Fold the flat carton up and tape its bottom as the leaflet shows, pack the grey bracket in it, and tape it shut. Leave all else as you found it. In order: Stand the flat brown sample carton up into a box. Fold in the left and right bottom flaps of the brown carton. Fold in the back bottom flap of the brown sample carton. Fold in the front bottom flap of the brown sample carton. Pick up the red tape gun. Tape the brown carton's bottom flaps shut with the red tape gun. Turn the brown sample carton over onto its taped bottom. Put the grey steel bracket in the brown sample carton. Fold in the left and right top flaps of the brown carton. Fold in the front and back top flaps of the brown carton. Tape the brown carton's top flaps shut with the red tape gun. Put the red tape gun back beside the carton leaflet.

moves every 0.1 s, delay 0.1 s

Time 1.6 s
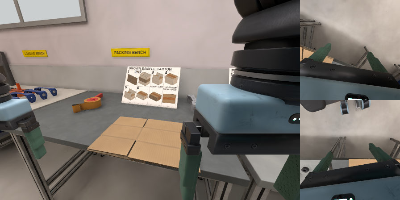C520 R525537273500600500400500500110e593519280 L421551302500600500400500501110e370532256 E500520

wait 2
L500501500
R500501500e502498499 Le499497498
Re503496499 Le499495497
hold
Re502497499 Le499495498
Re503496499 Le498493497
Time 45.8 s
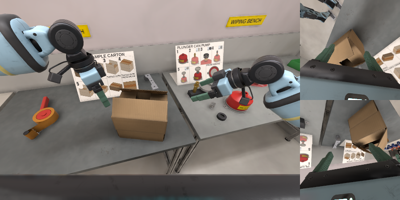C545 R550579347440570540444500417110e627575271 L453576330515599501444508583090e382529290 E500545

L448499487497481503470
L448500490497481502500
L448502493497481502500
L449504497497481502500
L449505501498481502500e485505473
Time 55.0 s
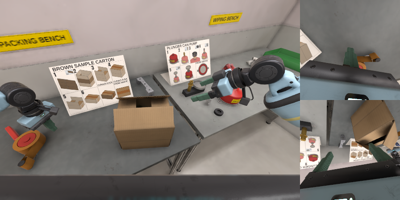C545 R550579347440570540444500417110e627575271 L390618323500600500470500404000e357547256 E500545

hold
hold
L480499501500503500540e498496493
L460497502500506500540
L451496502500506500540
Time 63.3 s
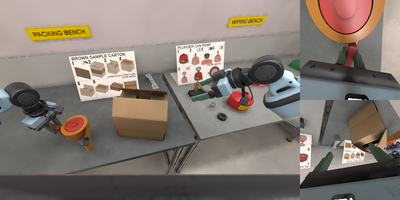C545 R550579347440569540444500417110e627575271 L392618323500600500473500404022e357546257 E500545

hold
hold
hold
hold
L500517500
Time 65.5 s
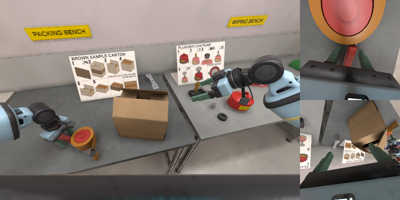C545 R550579347440570540444500417110e627575271 L393640323501600500474500404055e360553261 E500545

L493471502494500483500
L490477503493500476500
L488480504492500472500
L487482504492500470500
L487482505492500470500
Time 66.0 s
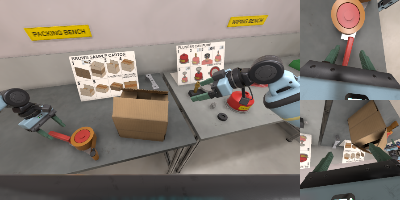C545 R550579347440570540444500417110e627575271 L388624324535593490473499404061e358550257 E500545

L487484505493499472500
L489485504493499475500
L490487503494500479500
L494492502497500487500
hold
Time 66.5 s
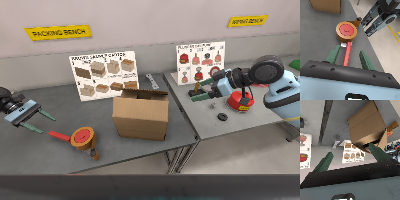C545 R550579347440570540444500417110e627575271 L381616326575563479473500404061e364556269 E500545

hold
L501504500
L502519499
L505535498500501500500e509513510
L506538498
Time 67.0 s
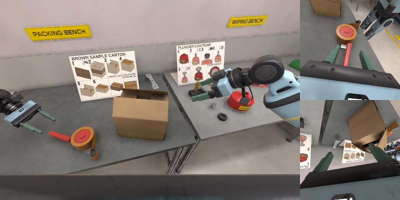C545 R550579347440570540444500417110e627575271 L381618326577560479473500404061e365559271 E500545

L506532499
L506528498
L506525498
L506524498
L505522498
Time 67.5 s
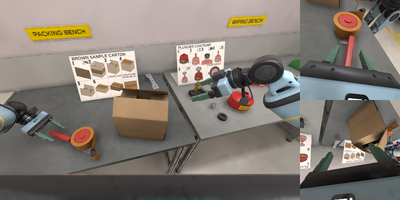C545 R550579347440570540444500417110e627575271 L384636325577560478472500404061e371568275 E500545

L503513499
L501504500
hold
L500500500500500501460
L500500500500500501460
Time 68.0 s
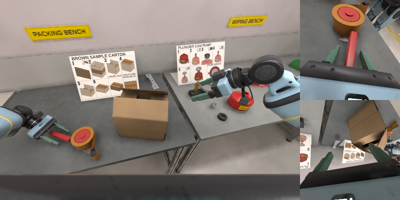C545 R550579347440570540444500417110e627575271 L386642325577560478473500404061e373571277 E500545

L500500500500500500460
L500500500500500500462
hold
hold
hold
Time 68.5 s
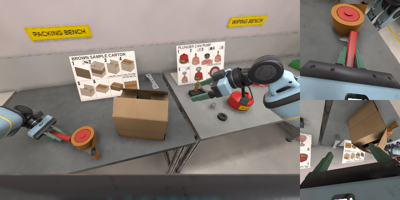C545 R550579347440570540444500417110e627575271 L386642325577560478472500404022e373571276 E500545

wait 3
L499501501
hold
hold
L500479501
L500457501
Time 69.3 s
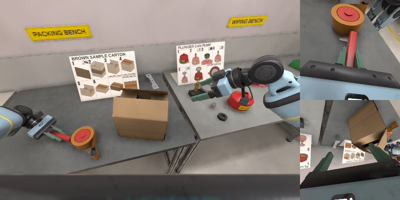C545 R550579347440570540444500417110e627575271 L386642325576561478472500404022e373571277 E500545

L502444501501500498500
L504445501502501497500
L505446504503501498500
L507447505503501498500
L507448505504501498500e492480490
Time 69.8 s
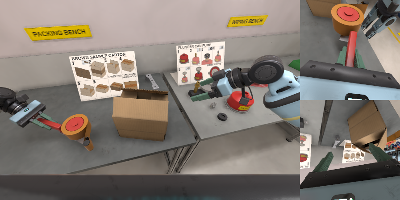C545 R550579347440570540444500417110e627575271 L387613326575563480471503404022e363557266 E500545

L507448505504501499500e494481492
L508448505504501499500e496484493
L508448505504501498500e498486496
L508450506505501498500
L510451507506502499500
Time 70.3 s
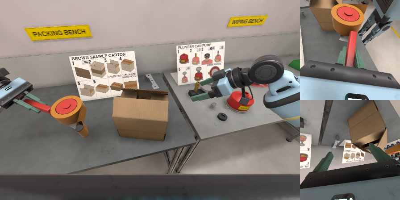C545 R550579347440570540444500417110e627575271 L391585329574565484469511405022e360547262 E500545

L514455510508502499500
L519459513511503497500
L525465518515504497500
L530469522519504497500
L536474525523505497500
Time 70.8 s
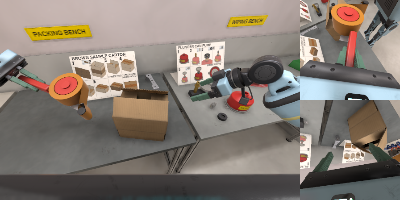C545 R550579347440570540444500417110e627575271 L401563337573568495464532412022e360542264 E500545

L539477527525506497500e504494509
L540478528525506498500
L540478528525506499500
L540477528526506501500
L540478529526506502500
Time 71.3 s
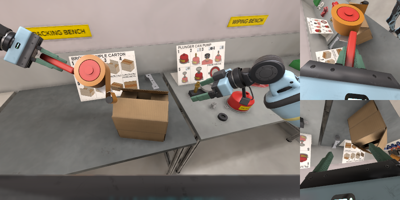C545 R550579347440570540444500417110e627575271 L423550351574565519456567441022e363538268 E500545

L540478529526506503500
L539478528525505504500e513493518
L539478528525505505500e515491519
L539477528525505506500e518491521
L539478529524504507500e520491522
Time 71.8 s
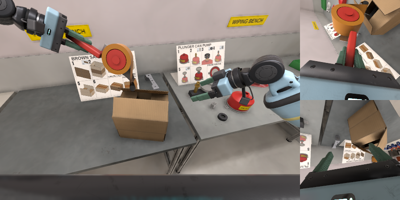C545 R550579347440570540444500417110e627575271 L445539366570558542443580483022e370535279 E500545

L536479527523503507500e520491520
L522487516514502504500
L507494505
hold
hold
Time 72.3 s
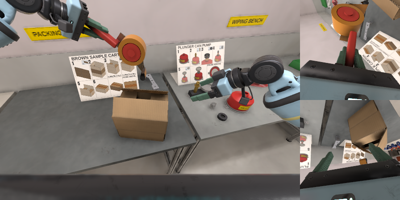C545 R550579347440570540444500417110e627575271 L457532375566552554435576506022e378531287 E500545

L500499500500500498500
hold
R489498500
R469494501500501499500 L500499500500500498500
R454492501499502499500 L499499500
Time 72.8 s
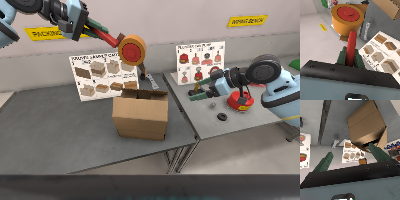C545 R546579347441570540444500417110e626575272 L457532376566552554435576506022e378531287 E500545

R450491502499502499500
R451491502500502499500
R452491501500502499500
R452491501499502499500
R452491502499502499500
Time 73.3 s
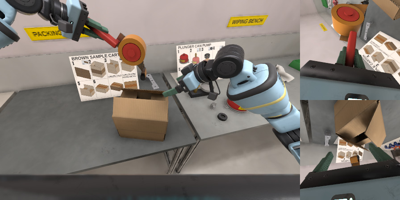C545 R519574348443572541441500419110e609576290 L457532376566552554436576506022e378531287 E500545

R451492502500502499500
R451492501500502499500
R452491501
R453491502500501499500
R455495502500502499500 L511499497
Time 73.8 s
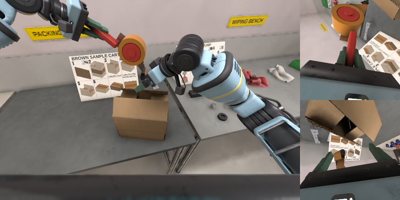C545 R492569349446573542439500421110e586572303 L457532376566552554436576506022e378531287 E500545

R458500501 L530500493501500500500
R466510499500500500500 L547501490500501500500
R478523499 L555501488499502498500e520489515
R491530500 L549503490500501501500
R497524500 L548501489501501502500
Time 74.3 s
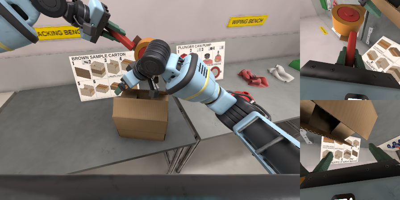C545 R475576350449575542437500423110e569571307 L476533372565554554433574507022e384527292 E500545

R500518500 L546501487501501503500
R500517499 L545502485501501505500
R500515499501503501487 L544505484501501508500e533480512
R501511500501508502500 L542507481501500510500
R502510500502512502475 L540508478501500512500
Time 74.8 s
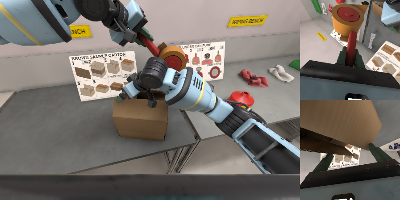C545 R474585350449573545434500425102e569578304 L501536364558561554424564509022e400519299 E500545

R501511500503515502500e497509496 L538509476501501515500
R501513500503516502492e495510496 L537509476502500516500
R500515500503515502500e493512494 L537509476502500517500
R500517500503514502496e493514494 L537510476502500517500
R500518500503511501500 L537508475502500516500
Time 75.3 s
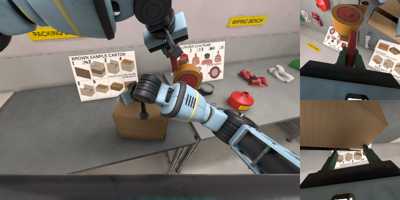C545 R474591350460568561417500445072e567583302 L523542351535575556407536510022e425507302 E500545

R501521499501508500500 L528507481502500512500
R500521499 L513501491501501505500
R499520499
R499515500
hold
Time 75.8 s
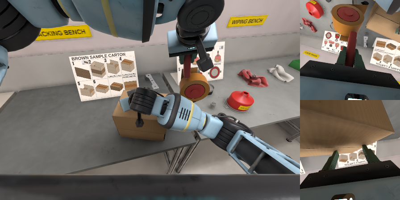C545 R474597350464565567412499453072e566588300 L532545345524578558403522511022e443502301 E500545

L500499501500500500500
hold
hold
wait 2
L500496502
hold
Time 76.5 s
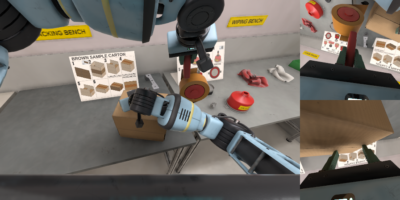C545 R474597350464564567412499453072e566589300 L532545344524578558403521511022e443502301 E500545

hold
hold
R502515501 L508513500501500507500
L515527499502500513500e537503496
L512528499502500512500e532503496
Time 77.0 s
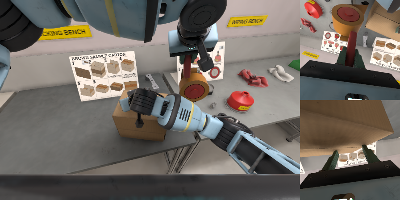C545 R474597350464564567412499453072e566589300 L533547345520579558402517511022e446503301 E500545

L502517501502500508500
L492512502501500505500
L487508502500500503500
L482504503500500502500
L480500503
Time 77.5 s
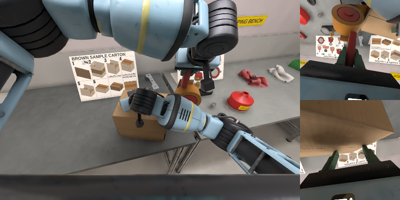C545 R474597350464564567412499453072e566589300 L534558344508579560401502512022e454504300 E500545

L483499503
hold
hold
hold
L493499502
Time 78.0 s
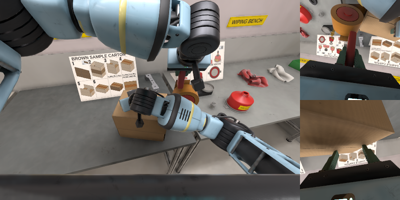C545 R474597350464564567412499453072e566589300 L530557345513579560401507512022e447504301 E500545

L492497502
L492491503
L493485503
L493483503
L494483502
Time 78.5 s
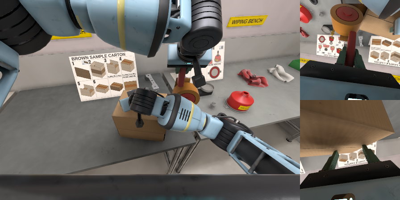C545 R474597350464564567412499453072e566589300 L530554345512580559401506512022e447503301 E500545

L493483503
L494482503e510489492
L499481502e515488490
L503479501
L498481501
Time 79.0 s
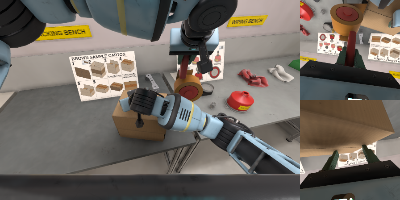C545 R474597350464564567412499453072e566588300 L530545345511580559401505512022e448500298 E500545

L492485502
L488492503500500498500
L487501503
L490510502
L494513502500499499500
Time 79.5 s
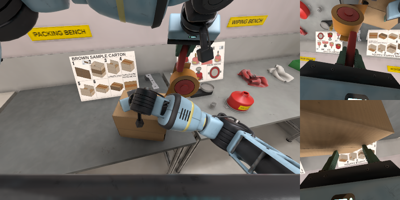C545 R474597350464564567412499453072e566589300 L527539345508579560401501512022e447497297 E500545

L498509501
L499505501
hold
hold
R503503499497502498494 L494503503498500499500
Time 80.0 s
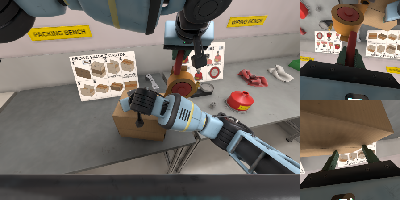C545 R474597351464564567412499453072e566589300 L525542346508579561401501511022e445498298 E500545

R506493495497503498460 L487502504498500498500
R510491484498506498460 L480502504499500496500e476499501
R515494470500508499474 L477502502500500495500e471499500
R517501463500509499500 L475502501499500496500e469502500
R517504466499509500500 L474503502499500496500e468504500
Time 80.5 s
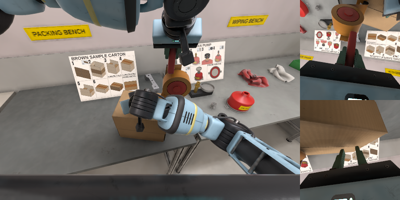C545 R479594342470566569408500461028e566589298 L518541346512579560401507511022e436498298 E500545

R511513483 L467504505499500493500e459507499
R505523499499502499500 L459505506498500491500e449512497
R501517504 L455507506498500492500e447515494
L454508507498500492500e449517491
L454508507498500492500e450519489
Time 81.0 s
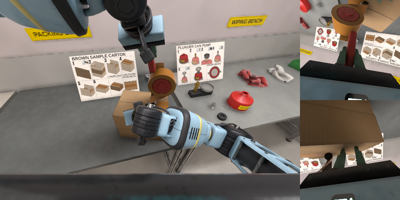C545 R484598335476565572405499468028e568593297 L499541349523577559403521511022e411502297 E500545

R501515501497500498500 L454509507498500493500e453520486
L454509507498500494500
L453509507498500494500
L448513508498500492500
L441517508498500489500e455532467
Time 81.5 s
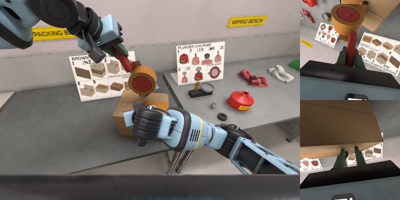C545 R484597334475564573405499468028e568594296 L474542351538573557409540511022e384514287 E500545

L437519508498500488500e459532462
L437520508498500489500
L438520509497500490500
L439520510497500490500
L443521509498500489500
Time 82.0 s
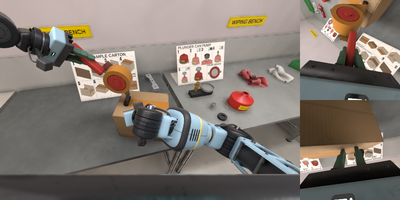C545 R484597335475564573405499468028e568594296 L442549355559560554425566509022e362533267 E500545

L450522507499499489500
L463522506499499491500
L475521505498500492500
L486515504499500490500
L493514503500499491500
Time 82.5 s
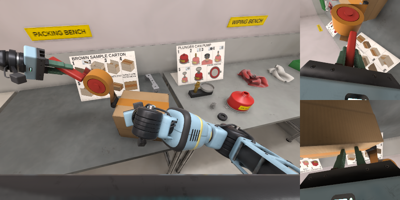C545 R484597335475564573405499468028e568594296 L419560357571548552441580507022e357543256 E500545

L505510501500499494500
L514505500
L514500499
hold
hold
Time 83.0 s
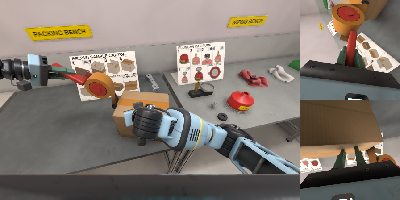C545 R484597335475564573405499468028e569594296 L419565358571545554443582507022e357544255 E500545

hold
L507501500
L507503500
L508507501
L508511501e501501503
L508513500
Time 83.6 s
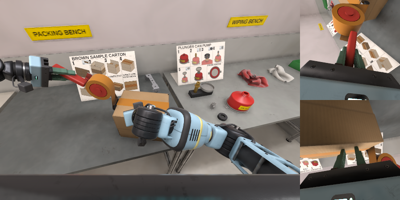C545 R484597335475564573405499468028e569594296 L419567358571545554443582507022e357545255 E500545

L508512500
L508514499
L509511500498501495500
L508496500499501504500
L508480500500501513500
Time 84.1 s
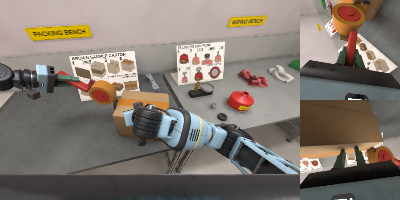C545 R484597335475564573405499468028e569594296 L420575358571546554442581507022e357546255 E500545

L508474499502500520500
L511476498503500523500
L515476497502500523500
L515477496501501522500
L509479493499501520500e510479516
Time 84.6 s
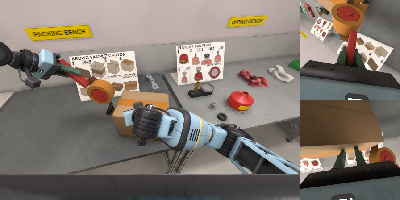C545 R484597335475564573405499468028e568594296 L425563356548568555415552509022e359537261 E500545

L500482489497502519500e509480512
L488485484493503517500e506484506
L476489480488503514500e503488501
L465490476485503512500e499491494
L460493475484503510500e498494493
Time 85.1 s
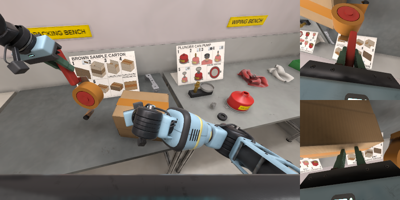C545 R484597335475564573405499468028e568594296 L422554348521587545402519510022e363528266 E500545

L473496484489502505500
hold
L499500501
hold
hold
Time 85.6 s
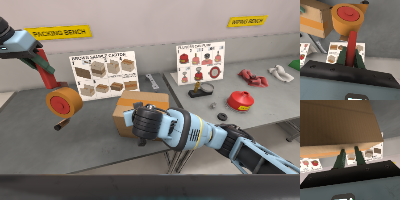C545 R484597335475564573405499468028e568594296 L411552341513594531401510511022e363526264 E500545

hold
L500501501
L500503502
hold
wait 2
R501494501496500498511e496492506 L484509494494491492500
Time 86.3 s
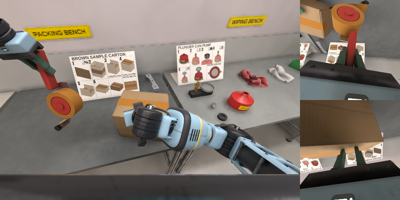C545 R484597335475564573405499468028e568594296 L411553341513594531401510511022e363526264 E500545

R504476503495500499500e495485511 L469520487489482485500
R515473510489498507500 L461523484488479483500
R530486513480495515500 L462522484488478483500
R540495516476496519500 L466524485488478483500
R540497516476498519500 L468524486488479483500
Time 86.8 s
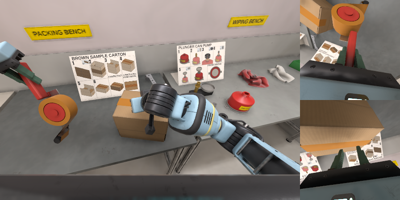C545 R491589338466573559407484466039e575591297 L396562334529593521408534478022e358534253 E500545

R534498513477502519500 L469527486486479484500
R529500509477507518500 L472530485484480485500
R525504504477513516500 L479534484483481485500
R523506501477518515500 L486536484482481486500
R521508500476521514500 L491540484480482487500
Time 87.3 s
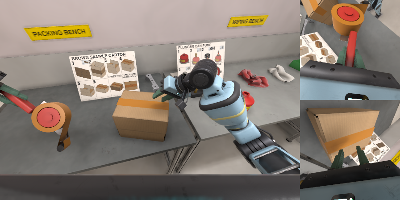C545 R509587344442575531419441491039e588596289 L380578327550586513438545436022e354542243 E500545

R519509499476522513500 L494542484479483486500
R518510498475522511500 L494543485479483486500
R518509498475522511500 L494542485479484487500
R518509498475522511500 L495542485480484487500
R518509498474522510500 L496542486481485488500e503506513
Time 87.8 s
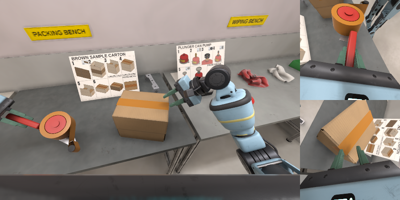C545 R520591343434572522445434550039e590602282 L376601318567574501474525407022e354546244 E500545

R518509499473521509500 L497543489484488490500
R519509499473521509500 L497543493488491492500
R519508498473521508500e511501491 L498543494492494495500
R519508498472520508500e517497492 L499539496496497497500e507522515
R519508498472520508500 L501533498e507525511
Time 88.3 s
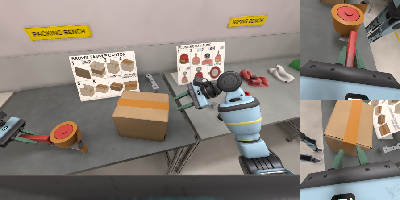C545 R530596342428568514485465592039e592606276 L374626313578562499498501400022e357552253 E500545

R517509498474519507500 L501531498e507524510
R510505499484511504500 L500525500500500498500e508521509
R503502499494503501500 L501520499500500498533e507518507
R500500500 L501511500
hold
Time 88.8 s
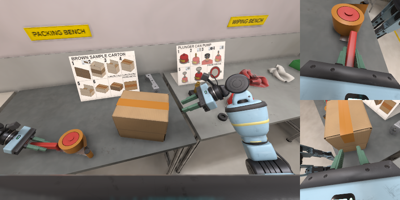C545 R537598341424564508511500599039e595606274 L374641313579561498499499400022e360563258 E500545

hold
R500500500
hold
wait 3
L500500499
L500499498
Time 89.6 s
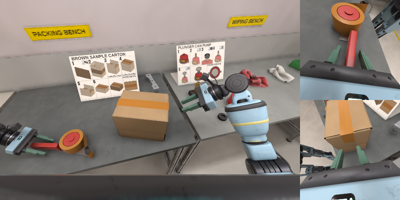C545 R537599341424564508511500599039e595606274 L374642313580560498498499400055e361564259 E500545

hold
hold
hold
L494478500
L489455501
L494449502
